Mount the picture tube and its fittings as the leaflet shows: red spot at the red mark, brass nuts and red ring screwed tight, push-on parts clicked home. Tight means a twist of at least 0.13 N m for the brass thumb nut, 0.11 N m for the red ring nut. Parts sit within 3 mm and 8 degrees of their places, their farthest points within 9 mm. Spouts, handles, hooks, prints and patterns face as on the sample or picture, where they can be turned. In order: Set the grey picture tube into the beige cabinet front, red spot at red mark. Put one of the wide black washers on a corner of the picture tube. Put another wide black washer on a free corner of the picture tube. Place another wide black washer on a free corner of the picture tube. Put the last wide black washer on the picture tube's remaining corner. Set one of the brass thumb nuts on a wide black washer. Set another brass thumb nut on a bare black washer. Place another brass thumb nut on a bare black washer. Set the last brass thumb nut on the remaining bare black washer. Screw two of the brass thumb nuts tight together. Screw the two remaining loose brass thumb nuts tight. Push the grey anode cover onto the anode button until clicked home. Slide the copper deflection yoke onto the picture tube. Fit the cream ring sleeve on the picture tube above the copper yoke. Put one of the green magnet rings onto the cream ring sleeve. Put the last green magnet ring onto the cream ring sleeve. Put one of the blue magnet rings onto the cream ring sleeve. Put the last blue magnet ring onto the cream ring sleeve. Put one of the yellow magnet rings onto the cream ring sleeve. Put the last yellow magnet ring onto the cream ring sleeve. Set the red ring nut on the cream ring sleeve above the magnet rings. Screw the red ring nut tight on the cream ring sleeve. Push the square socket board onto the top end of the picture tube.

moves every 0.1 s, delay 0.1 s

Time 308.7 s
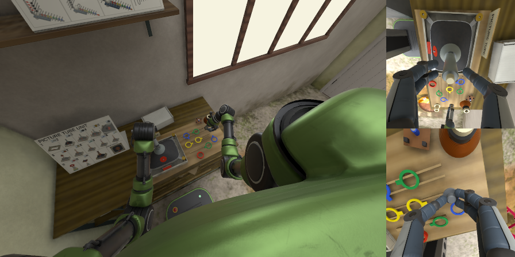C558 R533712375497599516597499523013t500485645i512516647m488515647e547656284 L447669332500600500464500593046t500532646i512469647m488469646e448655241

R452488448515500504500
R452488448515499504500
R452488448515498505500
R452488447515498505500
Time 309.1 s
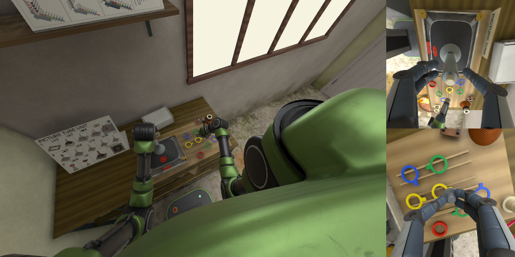C558 R517709359493595532597499523013t500485645i512516647m488515647e547657259 L447670332500600500464500593046t500532646i512469647m488469646e448655240

R452488448515497505500
R452488448515496505500
R453488448515495505500
R453489448515495505500
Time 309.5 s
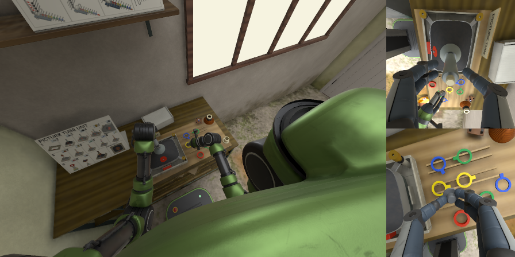C558 R501705344488588547596499527013t500485645i512516647m488515647e556653242 L447670333500600500464500593046t500532646i512469647m488469646e448655241

R453489449515495505500
R453489449514495506500
R453489449514495506500
R456489452513495506500
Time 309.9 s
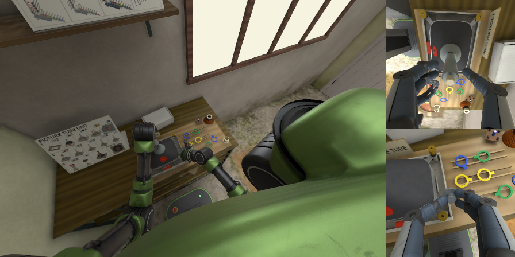C558 R486701328482578559595499531013t500485645i512516647m488515647e574649240 L447670333500600500464500593046t500532646i512469647m488469646e448655241

R458490455513494506500
R462491459511495505500
R464491462510495505500
R466491464509496505500
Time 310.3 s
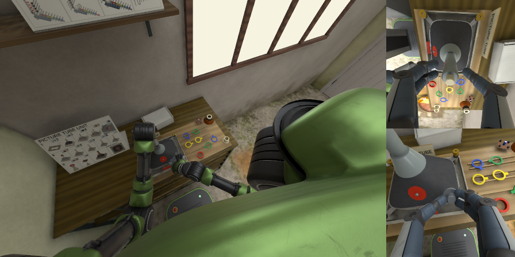C558 R475699317475570567594499535013t500485645i512516647m488515647e583648250 L447670333500600500464500593046t500532646i512469647m488469646e448655241

R467493466509496505500
R466496471509496505500
R465500478509496505500
R472505489
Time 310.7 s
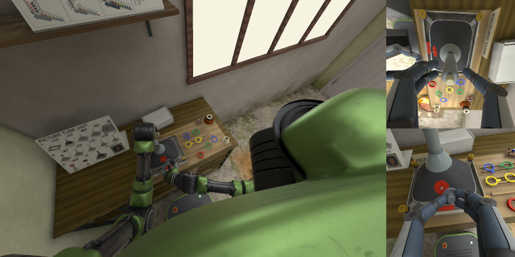C558 R464697307469561573592500539013t500485645i512516647m488515647e583650262 L447670333500600500464500593046t500532646i512469647m488469646e448655241

R481508499504498502500
R490507504
hold
hold
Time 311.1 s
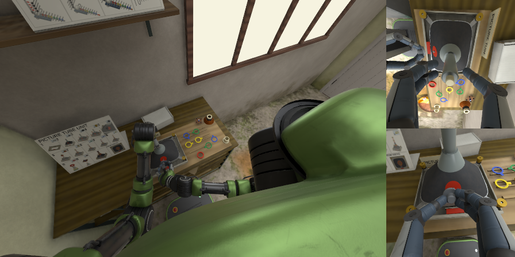C558 R457699306466557575591500541013t500485645i512516647m488515647e577652265 L447670333500600500464500593046t500532646i512469647m488469646e448655241

R500500500
R500500500
hold
hold
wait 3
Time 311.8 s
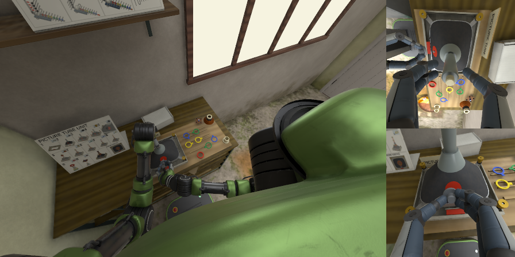C558 R457699307466557575591500541013t500485645i512516647m488515647e577653265 L447670333500600500464500593046t500532646i512469647m488469646e448655241

hold
R501500499 L501499500
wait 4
Lt500495500i500505500m500505500
hold
Lt500495500i500506500
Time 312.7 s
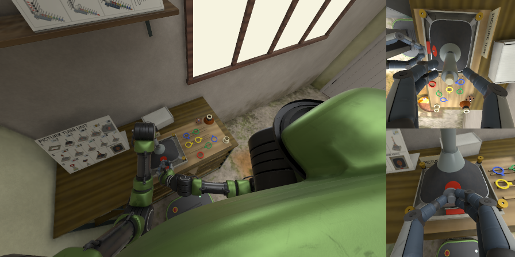C558 R457699307466557575591500541013t500485645i512516647m488515647e577653265 L447669333500600500464500593045t500531646i512470647m488470646e448655241

Lt500495500i500506500m500505500
Lt500495500i500506500
Lt500495500i500506500m500504500
Lt500495500i500506500m500504500
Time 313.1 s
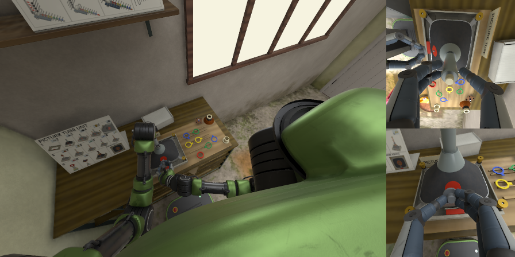C558 R457699307466557575591500541013t500485645i512516647m488515647e577653265 L447669333500600500464500593031t500525646i512477647m488476646e448655241

Lt500495500i500506500m500504500
Lt500495500i500506500m500504500
Lt500500499i500500499m500504500
Lt500500499i500500499m500504500
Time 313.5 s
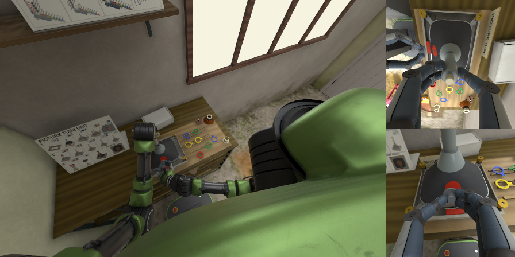C558 R457699307466557575591500541013t500485645i512516647m488515647e577653265 L447669333500600500464500593022t500520646i512481648m488480646e448655241

Lm500505500
Lt500486495i500512496m500508497
Lt500476490i500520493m500515494
Lt500475488i500521492m500517492
Lt500476489
L500499498
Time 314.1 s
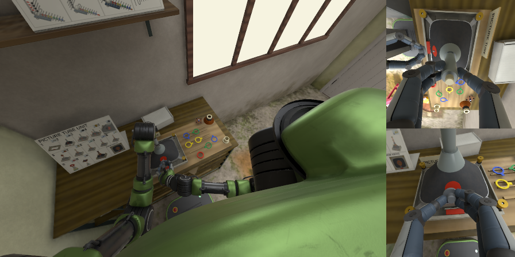C558 R457699307466557575591500541013t500485645i512516647m488515647e577653265 L447670333500600500464500593018t500518645i512483646m488484646e448655241

Lt500477490
hold
Lt500476489i500521492m500517493
Lt500474487i500522491m500519492
Lt500471485i500525489m500521490
L500500498t500468483i500527488m500524489
L500501498
L500502498
L500504498m500523489
hold
L500504498
hold
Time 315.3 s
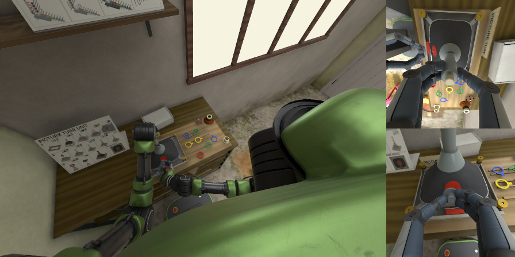C558 R457699307466557575591500541013t500485645i512516647m488515647e577653265 L447670333500600500464500593018t500518644i512483646m488484646e448655241

hold
R499504505 L500504498
R498508511
R497510514
R496509512
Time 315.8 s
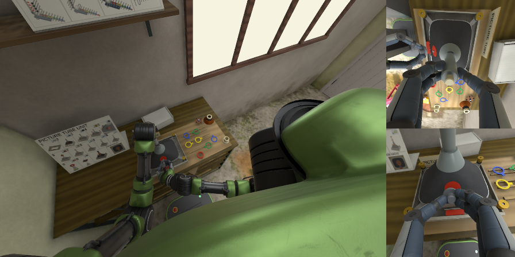C558 R457701309466557575591500541013t500485645i512516647m488515647e575653264 L447670333500600500464500593017t500518644i512483646m488484645e448655241

R496507510
R497506508
R498504505
hold
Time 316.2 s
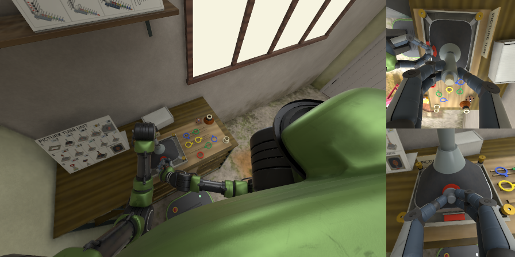C558 R456703313466557575591500541013t500485645i512516647m488515647e573653262 L447670333500600500464500593017t500518644i512483646m488484645e448655241

hold
hold
hold
R499500500
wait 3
R499499499
R500498498
hold
R500499498
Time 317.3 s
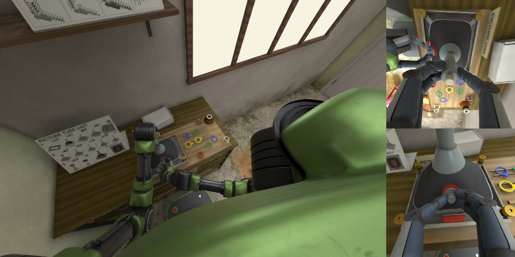C558 R456703313466557575591500541013t500485645i512516647m488515647e573653262 L447670333500600500464500593017t500518644i512483646m488484645e448655241

R500501498
hold
R499501499
hold
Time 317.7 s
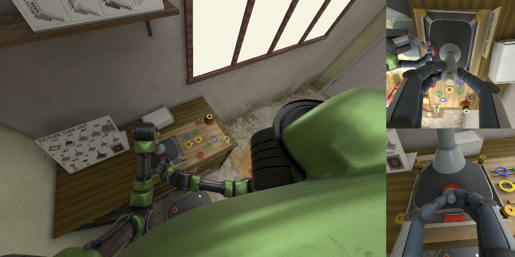C558 R456704313466557575591500541013t500485645i512516647m488515647e573653263 L447670333500600500464500593017t500518644i512483646m488484645e448655241

R498499500
hold
R499498501
R500499501
R501499501
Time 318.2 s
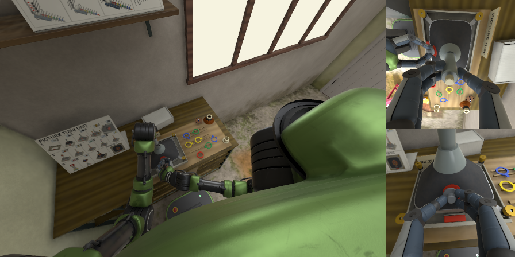C558 R455703313466557575591500541013t500485645i512516647m488515647e573654263 L447670333500600500464500593017t500518644i512483646m488484645e448655241

R502501501
hold
R501502500
R500502499
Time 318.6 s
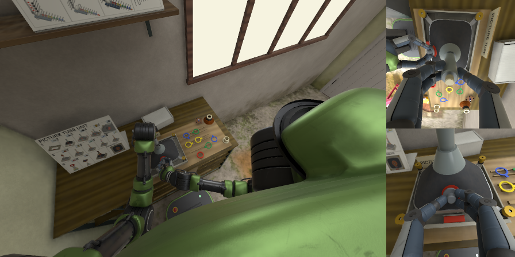C558 R456703313466557575591500541013t500485645i512516647m488515647e573653262 L447670333500600500464500593017t500518644i512483646m488484645e448655241

R499502499
R498500498 Lt500469484m500524489
hold
R498499499
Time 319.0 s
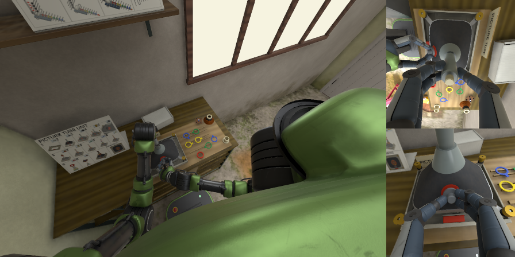C558 R456704313466557575591500541013t500485645i512516647m488515647e573654262 L447670333500600500464500593017t500518644i512483646m488484645e448655241

hold
hold
R499499500
hold
hold
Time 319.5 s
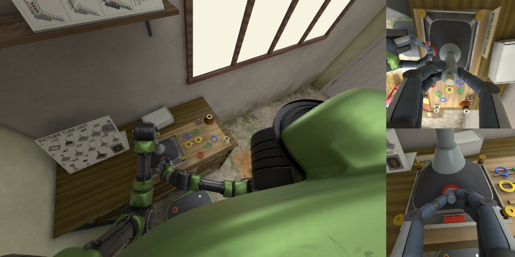C558 R456704313466557575591500541013t500485645i512516647m488515647e573654262 L447670333500600500464500593017t500518644i512483646m488484645e448655241

hold
R498500500
R498502502
R497503504
R496504506
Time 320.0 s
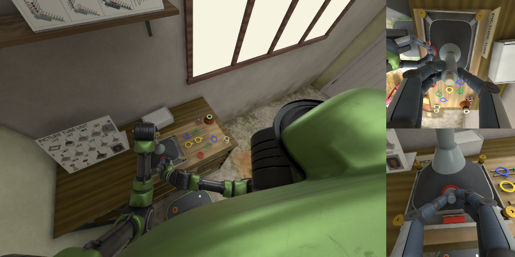C558 R455704314466557575591500541013t500485645i512516647m488515647e573654262 L447670333500600500464500593017t500518644i512483646m488484645e448655241

R495506508
R494507509
R493508510
R493509512
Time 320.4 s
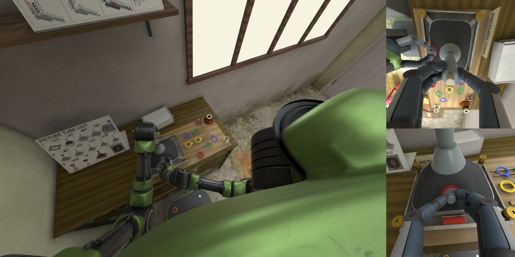C558 R455705315466557575591500541013t500485645i512516647m488515647e571654263 L447670334500600501464499593017t500519645i512484646m488485645e447655242

R493510512 L500505499499499499500
hold
Lt500467483i500524489m500521489
hold
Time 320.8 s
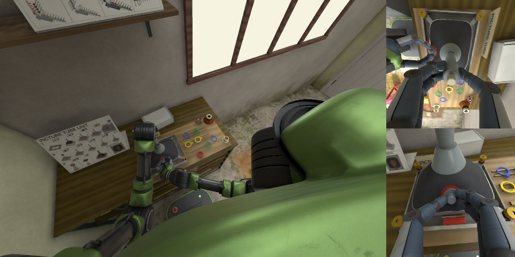C558 R454705316466557575591500541014t500485644i512517646m488516647e571654264 L447670335500600501463499593017t500520645i512485646m488486645e447656243

hold
R493510512
R492510513
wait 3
R493509511t500522490i500479493m500480492
R494507509t500516493i500484495m500485494
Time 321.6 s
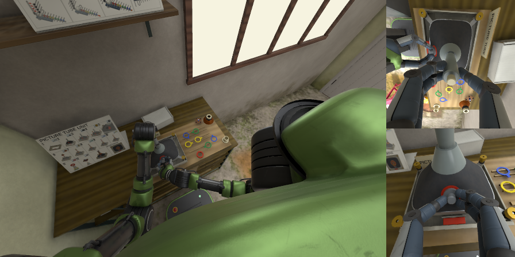C558 R454705317466557575591500541014t500485644i512517646m488516647e570654264 L446670335500600501463499593017t500520645i512485646m488486645e447655243

R495505507t500512496i500488497m500489496
R497503504t500509498i500490498m500491497
R498501502t500507499i500492499m500493498
R499500500t500505499i500494499m500494498
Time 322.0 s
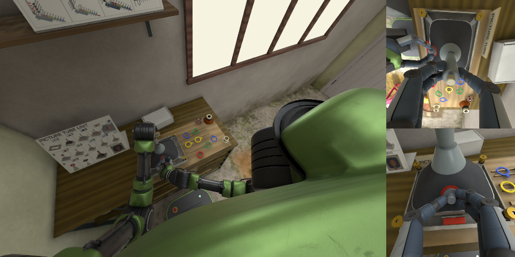C558 R455705316466557575591500541014t500485644i512517646m488516646e571654263 L447670334500600501463499593017t500519645i512485646m488486645e447655242

R499499499t500504499m500495499
R500498498t500503499i500495499m500496499
R500497497t500502500i500496499
R501496496 L500504499
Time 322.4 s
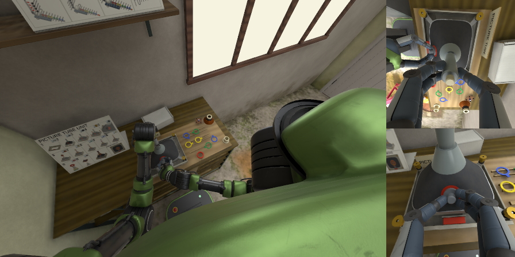C558 R455704314466557575591500541014t500485645i512517647m488516647e572654262 L447670333500600500463500593017t500518644i512484646m488485645e448655241

R501497495t500502500i500496499m500497499 Lt500469484m500524488
R501497496
hold
hold
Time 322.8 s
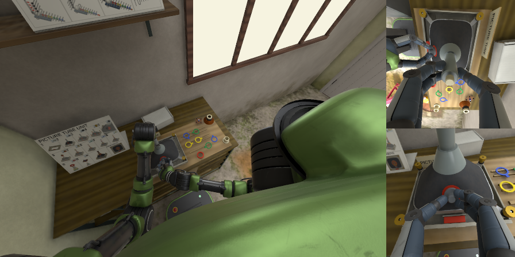C558 R455704313466557575591500541011t500486645i512514646m488514646e573654262 L447670333500600500463500593017t500518644i512483646m488484645e448655241

hold
Rt500501500 L500501499
Rt500501500i500501500m500501500 L500499499
Rt500498500i500502500m500502500 L500498499
Rt500497500i500503500m500503500
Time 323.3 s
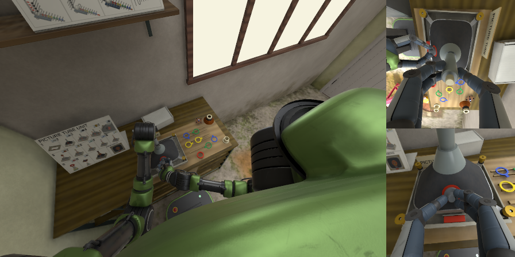C558 R456703313466557575591500541012t500485646i512514646m488514646e573653262 L447670333500600500463500593017t500518644i512483646m488484645e448655241

Rt500496500i500504500m500505500
Rt500494500i500505500m500505500
Rm500504500
Ri500503500
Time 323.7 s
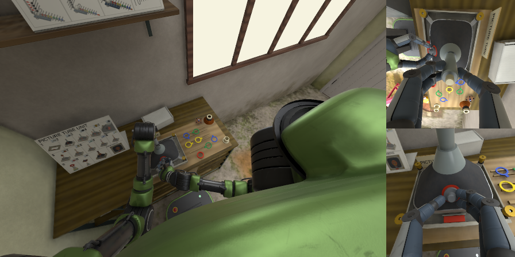C558 R456703313466557575591500541023t500479646i512519646m488520646e574653262 L447670333500600500463500593018t500518644i512483646m488484645e448655241

hold
hold
L500498498
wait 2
Lt500476489i500520492m500518492
Lt500491497i500507498m500507498
L500498499t500501500i500499500m500499500
Lt500502500i500498500m500498500
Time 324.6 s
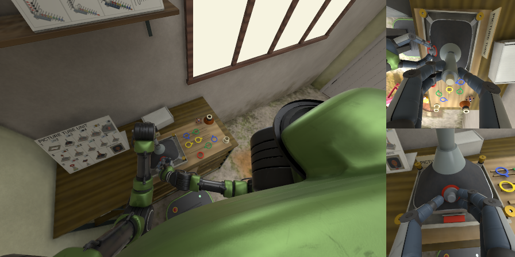C558 R456703313466557575591500541025t500478646i512520646m488521646e574653262 L447670333500600500463500593019t500519645i512483647m488484646e448655241

Lt500503500i500497500m500497500
Lt500503500i500496500m500497500
Lt500511500i500487499m500487500
Lt500509500
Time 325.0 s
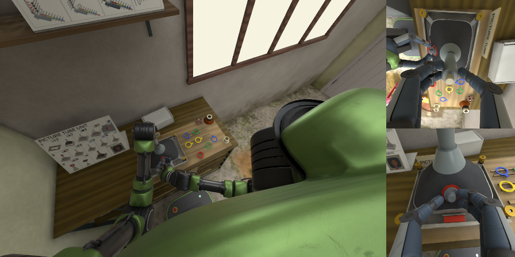C558 R456704313466557575591500541025t500478646i512520646m488521646e574653262 L447669333500600500463500593031t500525645i512477647m488478646e448655241

Li500492500m500491500
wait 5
L500500498
hold
hold
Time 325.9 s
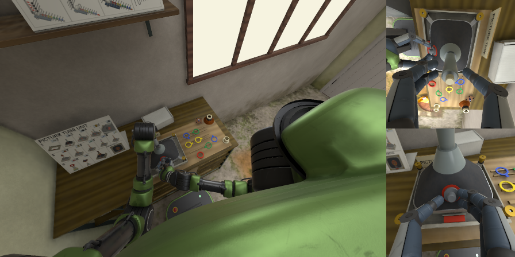C558 R456704313466557575591500541025t500478646i512520646m488521646e573653262 L447669333501600500463500593046t500531645i512468647m488469646e448655241

L500500499
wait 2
R503495492t500491500i500509500m500509500 L500491499
R507489487500501500500t500486500i500515500m500514500 L500480499
R517483487498504499500 L497466498500499500500
R527481496495508498500 L492458495500496500500
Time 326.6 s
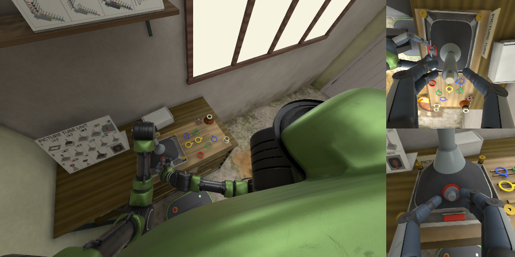C558 R457702311466557575591500541045t500468646i512530646m488530647e576653263 L447666333501600500463500593046t500531645i512468647m488469646e448655243

R535485516491513497500i500503500 L478467488500488500500
R538491536488517496500 L466482482500480500500
R539496550486520496500 L463495481500479500500
R540499556486520496500 L469500483500482500500
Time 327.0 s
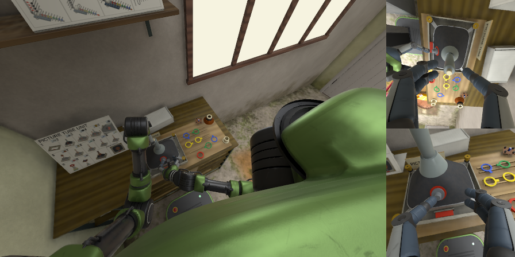C558 R466698314476564573595501530053t500464646i512535646m488534647e579651260 L442657330501600500454500589046t500531645i512469647m488469646e447654246

R541499558486520497500 L481500489
R541500560486520498500 L491500494
R542499560485520499500
R542500561485520499500
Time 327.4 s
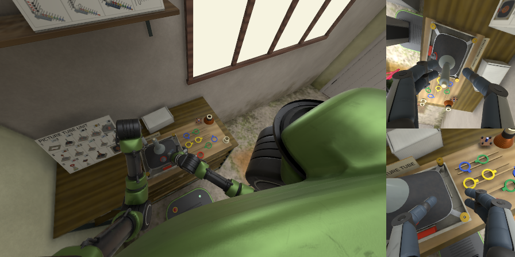C558 R481698335496577563600500506053t500464646i512535646m488534647e569653249 L434657327501600501440500580046t500531645i512469647m488469646e446655244

R542500560485519500500
R542500560485519501500
R542500560486518502500
R543500560486518502500
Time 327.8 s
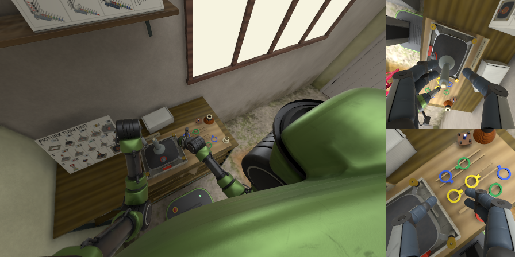C558 R495699354507587548599500485053t500464646i512535646m488534647e555656254 L434657326501600500440500580046t500531645i512469647m488469646e446655244

R543500560486517503500
R544499561486516504500
R544499561486515505500
R544499560486514505500
